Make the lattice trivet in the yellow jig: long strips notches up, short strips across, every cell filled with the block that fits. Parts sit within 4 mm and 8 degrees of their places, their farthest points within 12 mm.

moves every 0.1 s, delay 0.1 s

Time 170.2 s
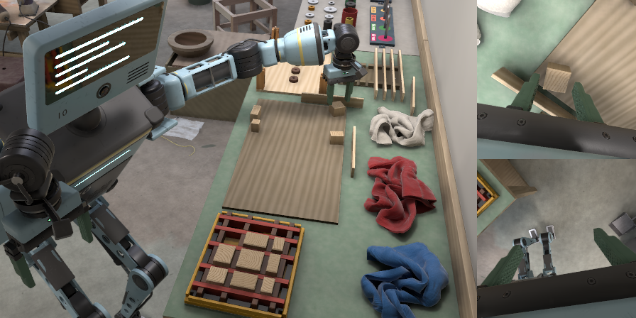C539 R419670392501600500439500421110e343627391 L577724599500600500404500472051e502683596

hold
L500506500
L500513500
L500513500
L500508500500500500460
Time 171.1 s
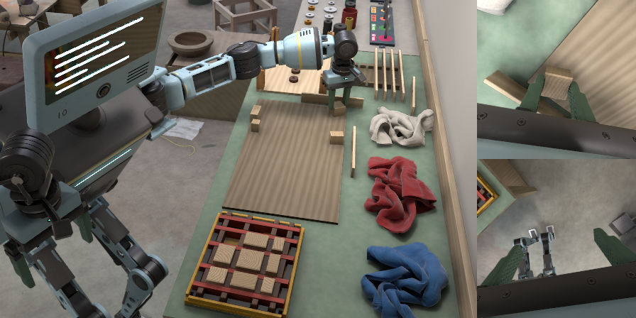C539 R419671392501600500439500421110e343627391 L577729599500600500404500472037e501684597

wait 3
L500496500
L500489500
L500479500
L498470498
L491466486500501500500
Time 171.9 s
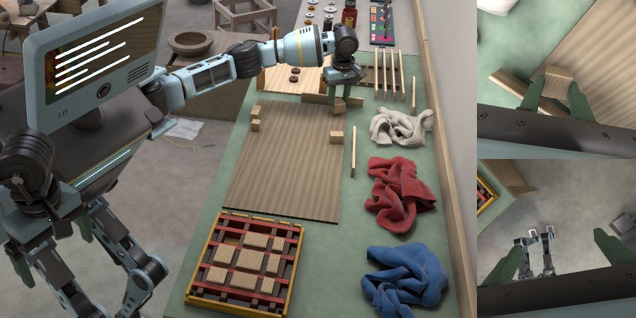C539 R419670392501600500439500421110e343627391 L577723599500600500404500472037e502682596

L484468473500503500500
L478478464500504500500
L474487457500505501500
L472495454500505501500
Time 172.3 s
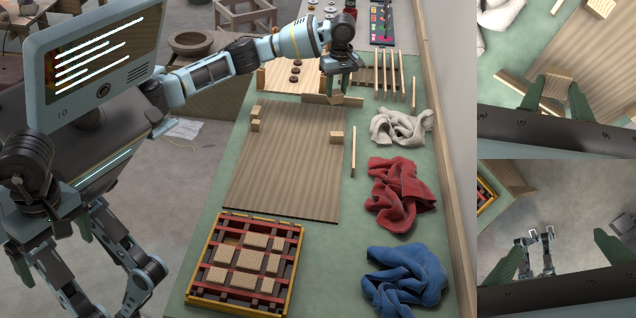C539 R419670392501600500439500421110e343627391 L572712589501600501403501476037e499682599

L472498453500505501500
L472500453499505501500
L472501453499505501500
L472501452499505501500
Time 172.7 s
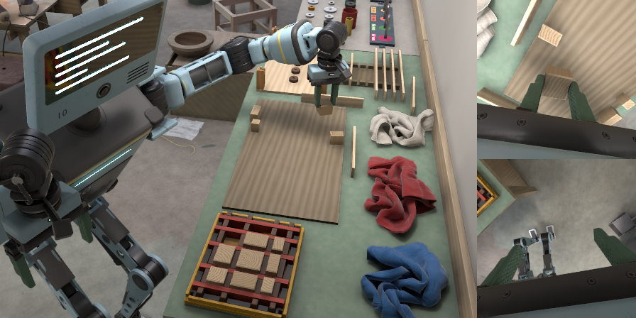C539 R419671392501600500439500421110e343627391 L560710570501600501401501483037e496683603

Re499500500 L472500452499505500500e503496496
L472500452499505500500
L472500453500505501500
L472502453500505501500
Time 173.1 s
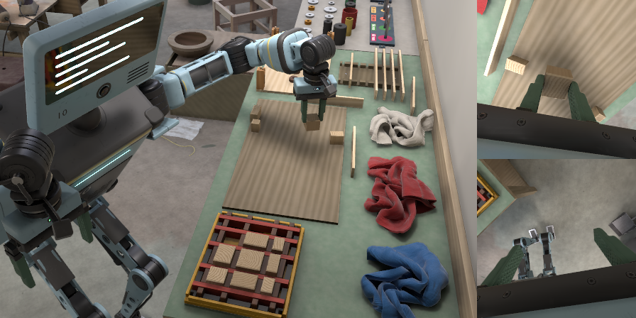C539 R419670392501600500439500421110e343626391 L548710549501600500400501490037e497682601

L472501452500505501500
L472500452499505501500
L473500454499505501500e514493477
L473500454500505500500e515491475
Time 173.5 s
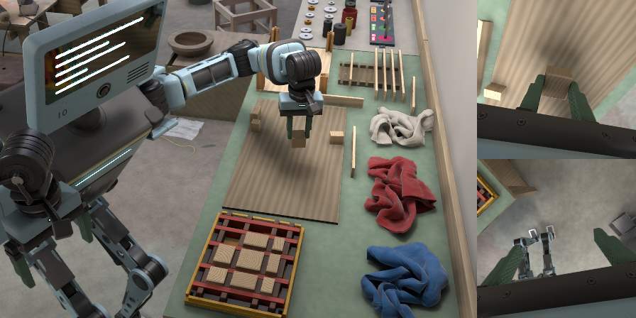C539 R419671392501600500439500421110e343626391 L536710529500600501400500497037e503681594

L472500453500505500500
L473500453499505500500
L473500454499505500500
L473500454500506500500
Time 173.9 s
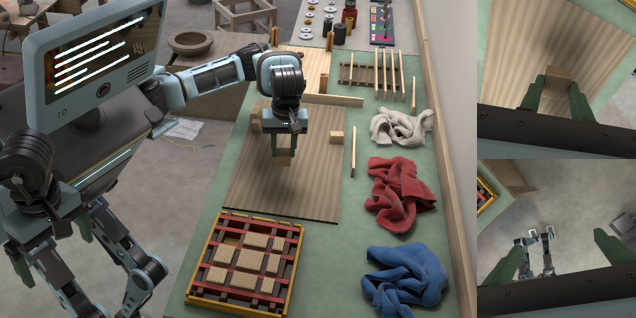C539 R419671392501600500439500421110e343626391 L524710509500600500400500505037e510678581

L473500454500505501500e512490459
L472500454500505501500
L473499454500505500500
L473500454499505500500
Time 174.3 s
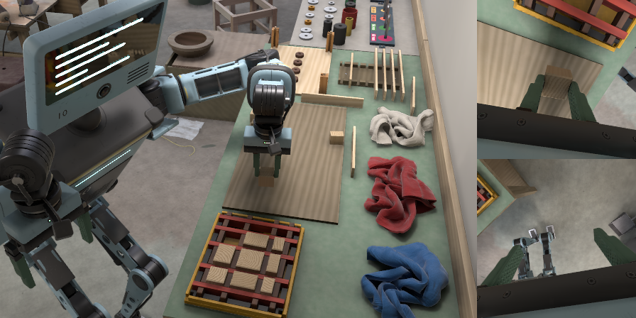C539 R419671392501600500439500421110e343627391 L512710489500600501401500513037e515674564

L473501454499505500500
L473502454500505500500e500494452
L473504454500505500500e496492451
L475509458499505500500
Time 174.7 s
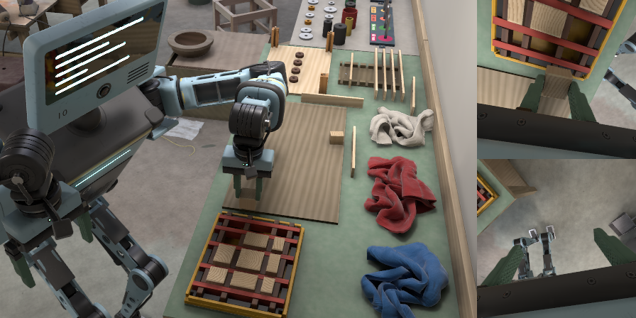C539 R419670392501600500439500421110e343626391 L500711469500600501402500520037e517672542

L479514465499504500500
L488516479
L495517491500501500500
L499510498
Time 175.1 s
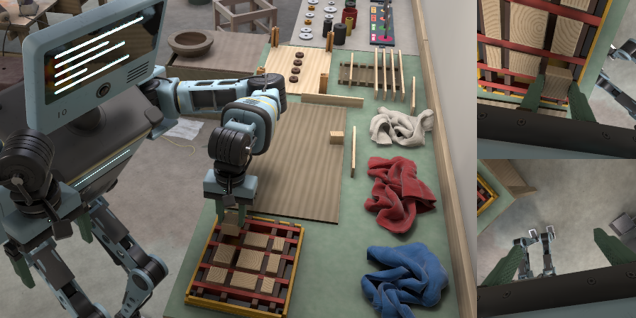C539 R419671392501600500439500421110e343626391 L491716455500600500403500525037e515673527

hold
hold
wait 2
L501502500
L500503500
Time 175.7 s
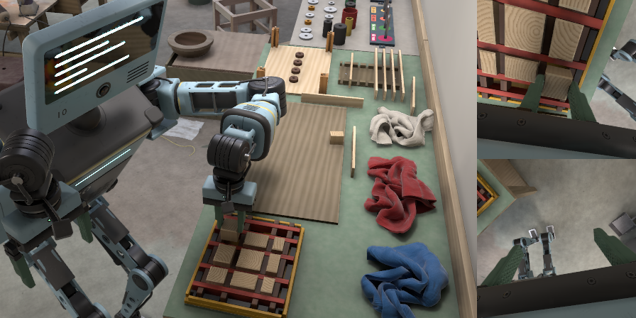C539 R419670392501600500439500421110e343626391 L491719454500600500403500526037e515674527

L500505500
L500507500
L500511500
L500514500
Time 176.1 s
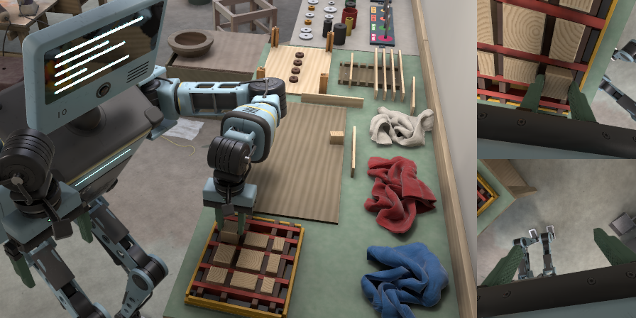C539 R419671392501600500439500421110e343626391 L491721454500600500403500526037e515675527

L500516500
L500517500
L500517500e501506501
L500514500e501504502
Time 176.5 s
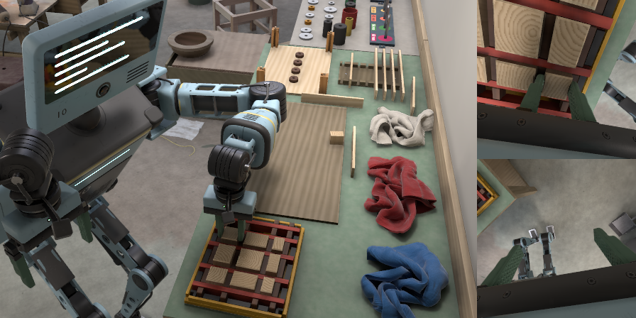C539 R419671392501600500439500421110e343626391 L491727454500600500403500526038e515679527

L500507500e500500500
L500502500e500499500
L500500500
hold
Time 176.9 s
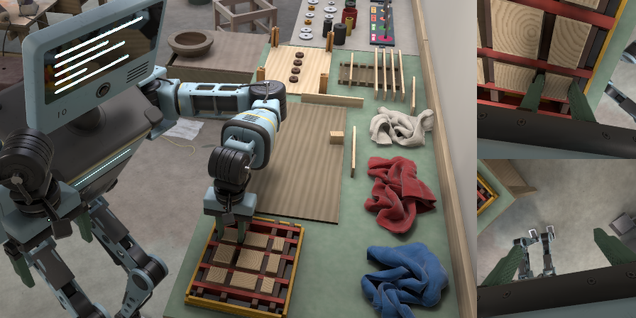C539 R419671392501600500439500421110e343627391 L491727454500600500403500526037e515678527

hold
hold
L500500500500500500510
L500500500500500500505
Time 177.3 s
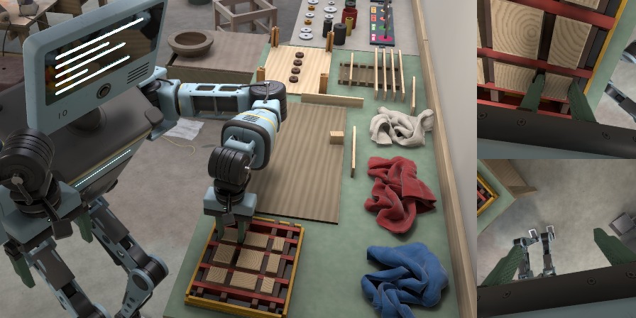C539 R419670392501600500439500421110e343627391 L491727454500600500403500526037e515678527

hold
hold
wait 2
L500496500
L500491500
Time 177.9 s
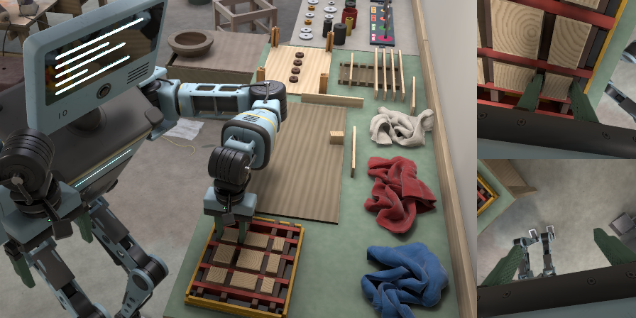C539 R419670392501600500439500421110e343627391 L491727454500600500403500526042e515678527

L500485500
L500480503
L503478518
L506480536500500500494
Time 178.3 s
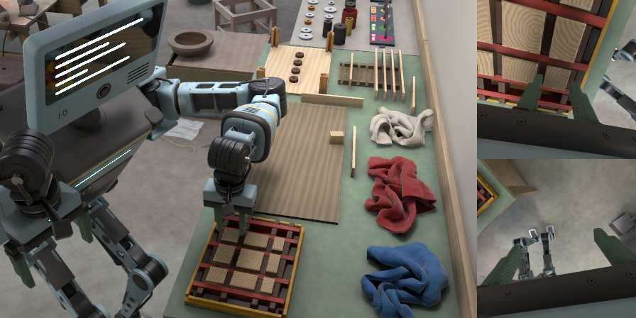C539 R419671392501600500439500421110e343627391 L491720455500600500403500526042e515675527

L508486548
L508493552e502499550
L508498552e500501553
L508500553e496503554
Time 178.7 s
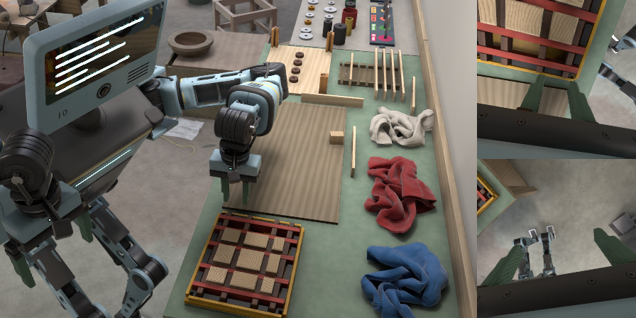C539 R419670392501600500439500421110e343627391 L494714476500600499403500526036e517674545

L508501554
L508500554
L508500552
L508500552
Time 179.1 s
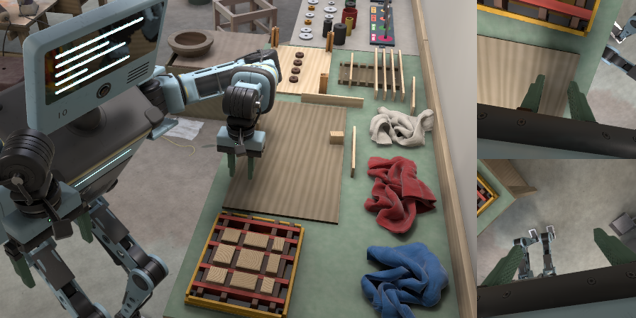C539 R419671392501600500439500421110e343627391 L498714501500600499403500526036e512677575

L508501553501499500500
L508501553
L508500552
L508500553
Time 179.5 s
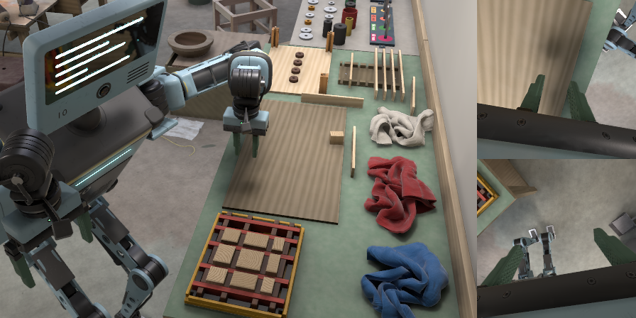C539 R419670392501600500439500421110e343627391 L501714521500600500403500525036e504681593

L508500553
L509500553
L509501553e458512535
L508501552
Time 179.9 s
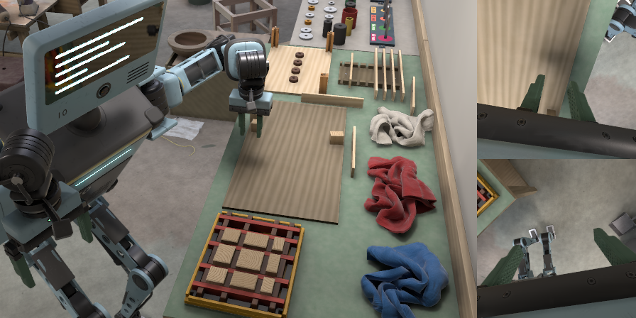C539 R419670392501600500439500421110e343627391 L505714544500600500403500525036e486685612

L508503552e455505525
L508507551e453497523
L507512547e453487519
L506516539e460482513
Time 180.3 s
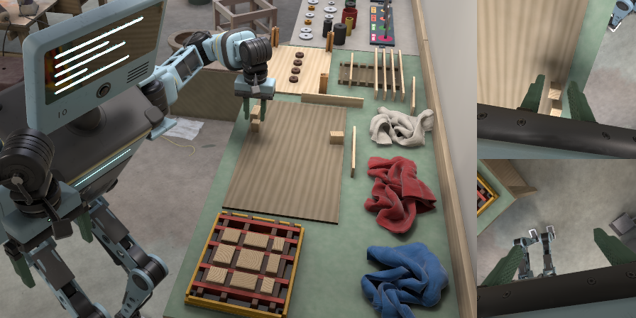C539 R419670392501600500439500421110e343626391 L509717566500600500403500525036e467687623

L505517525e473487508
L503516512
L501511504
hold
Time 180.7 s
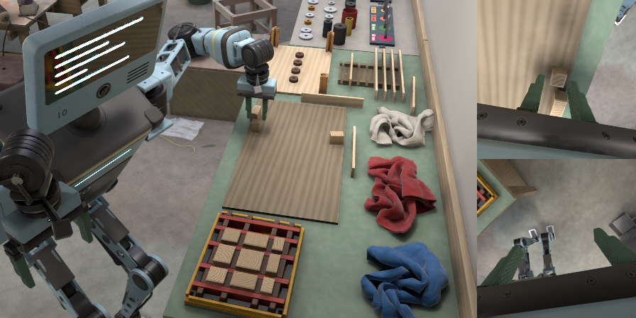C539 R419671392501600500439500421110e343627391 L510723576500600500403500525036e455682627

hold
hold
L499506499
L498512499500501500500
L498512500
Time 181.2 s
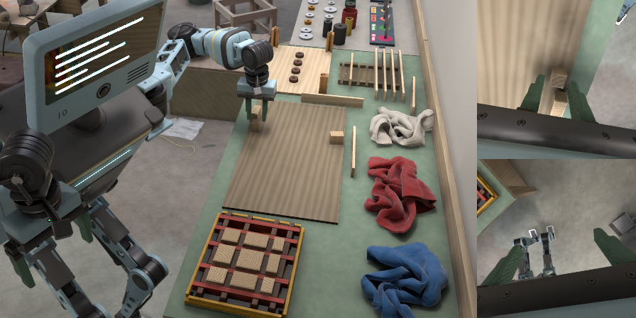C539 R419670392501600500439500421110e343627391 L510725576500600500403500525036e454682627

L500508500500500500464
L500505500
hold
L500502500
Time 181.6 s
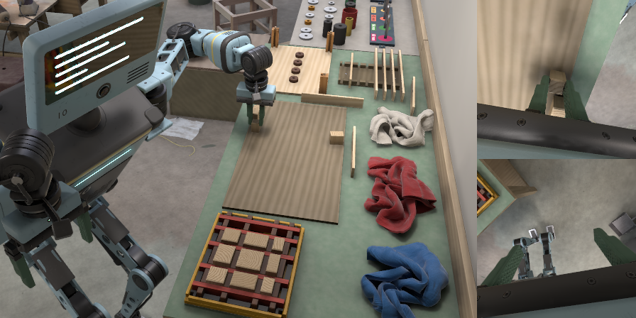C539 R419670392501600500439500421110e343627391 L509728576500600500403500526023e453682628

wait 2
L500497500
L500490500
L500479500
L500471498
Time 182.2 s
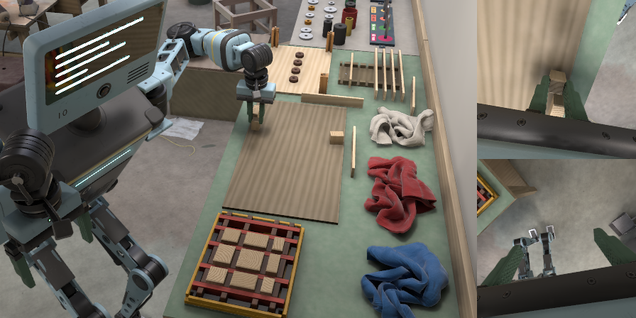C539 R419671392501600500439500421110e343627391 L509725576500600500403500526023e453682627

L501467485e516488495
L502469470e530487490
L504478458e544499485
L505488451
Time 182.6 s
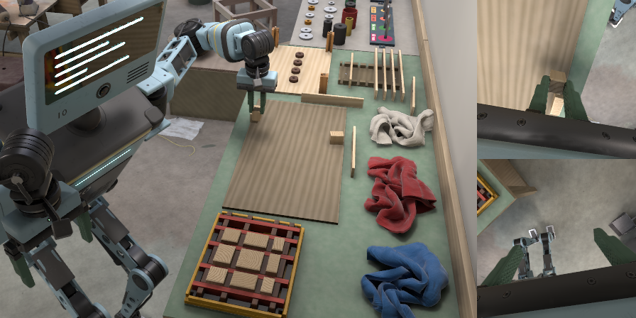C539 R419670392501600500439500421110e343626391 L510712567500600500403500526023e461678625

L506495448
L505498448
L505499448
L505500448
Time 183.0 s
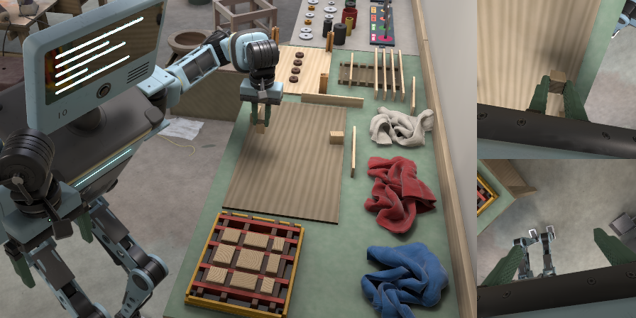C539 R419671392501600500439500421110e343626391 L512710545500600501403500526023e483682614

L506500448
L506500447e540510452
L505500448e532500454
L505499448e527492454
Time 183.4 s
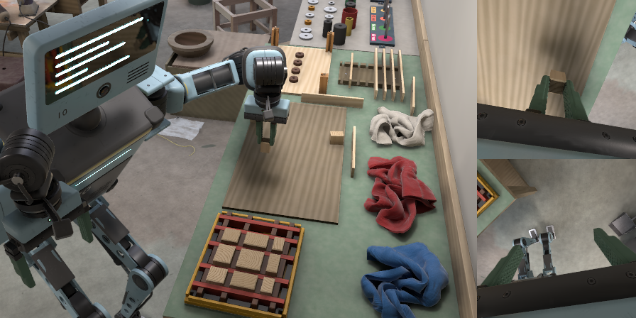C539 R419670392501600500439500421110e343626391 L515710522500600501403499526023e503688594

L505499448e522487456
L505500447e517481459
L505499448e513476459
L505500448e511480457
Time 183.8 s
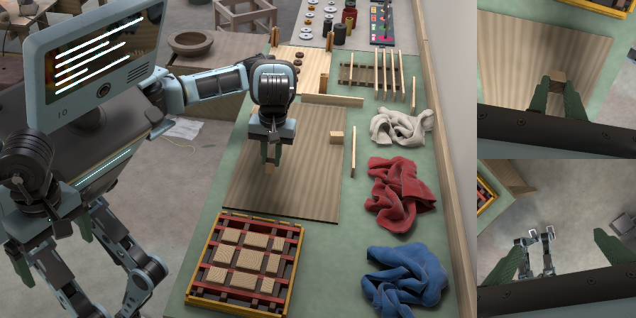C539 R419670392501600500439500421110e343626391 L517710500500600501403500526023e513682574

L505500448499500500500e509486455
Re500500499 L506500448e505485455
L505502448e502486454
L505505449
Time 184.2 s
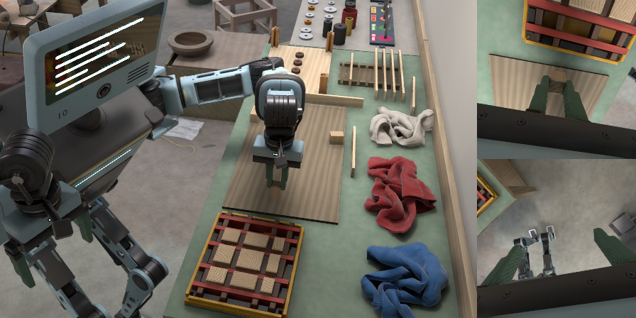C539 R419670392501600500439500421110e343627391 L519710477500600501403500525023e517674554

L505510454
L504514461
L503517477
L501517491
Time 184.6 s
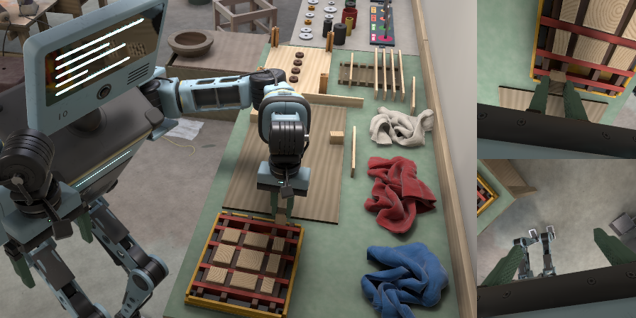C539 R419670392501600500439500421110e343627391 L521715459500600501403500526023e516673536

L501511498
hold
hold
hold
L500501501
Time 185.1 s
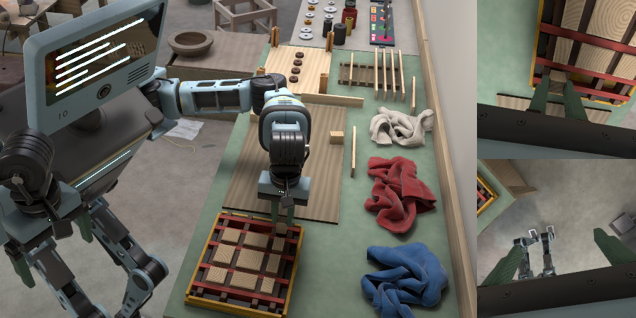C539 R419670392501600500439500421110e343627391 L521718458500600500403500526023e516676534

L500503501
L501505500
L501508500
L500511500
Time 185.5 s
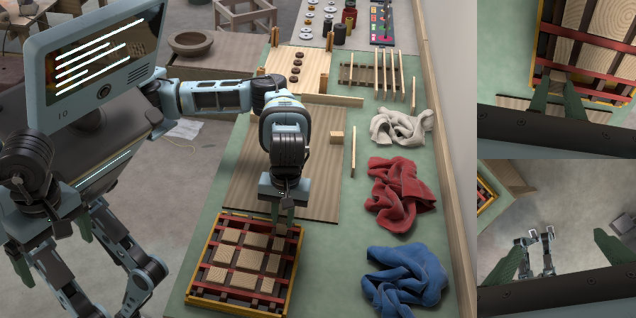C539 R419670392501600500439500421110e343627391 L521720458500600500403500526023e517677534

L500514500
L500516500
L500518500
L500517500
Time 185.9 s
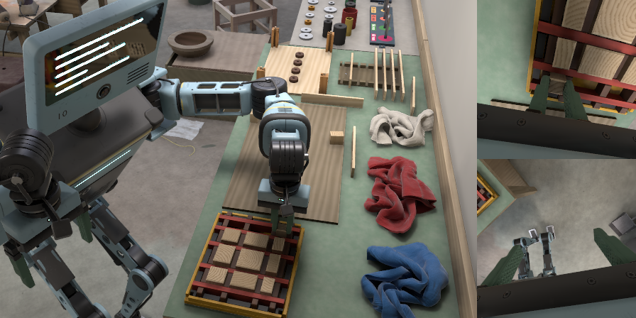C539 R419670392501600500439500421110e343627391 L521726458500600500403500526023e517680535

L500513500
L500507501e500499501
L500502501
L500500501
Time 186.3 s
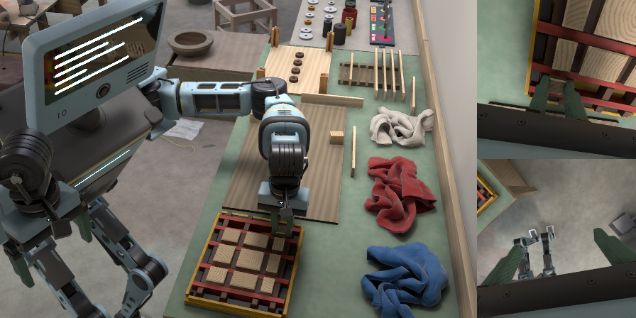C539 R419670392501600500439500421110e343627391 L521727458500600500403500526023e517680535

hold
hold
L500500500501500500510
L500500500501500500507
L500500500500500500500
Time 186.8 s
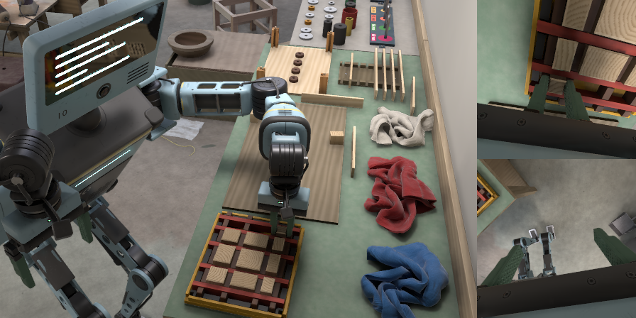C539 R419671392501600500439500421110e343627390 L521727458500600500403500526032e517680535

hold
hold
hold
L500496500
L500491500
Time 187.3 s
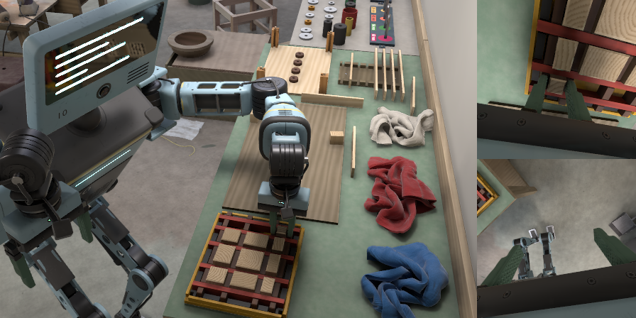C539 R419670392501600500439500421110e343627390 L521727458500600500403500526030e517680535

L500484500
L499480503
L498478518
L497480536500500500507
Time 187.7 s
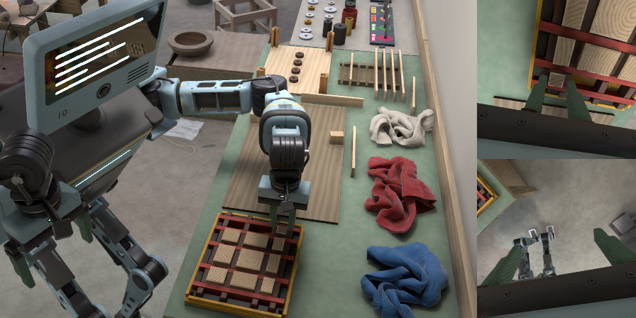C539 R419671392501600500439500421110e343627390 L521721459500600500403500526030e517677535

L497486549
L496492553e499498551
L496498553e495500552
L496500553
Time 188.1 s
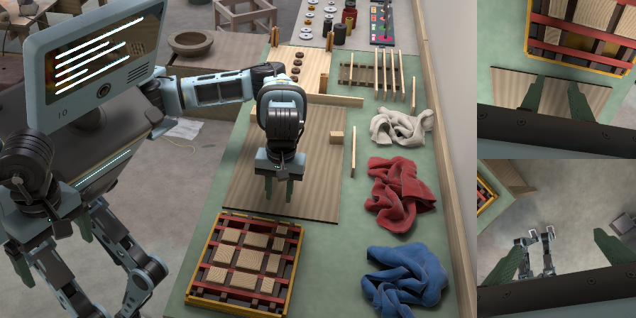C539 R419670392501600500439500421110e343627390 L520714477500600500403501526037e517675553

L496501554
L496501554
L495500553500501500500
L495500553
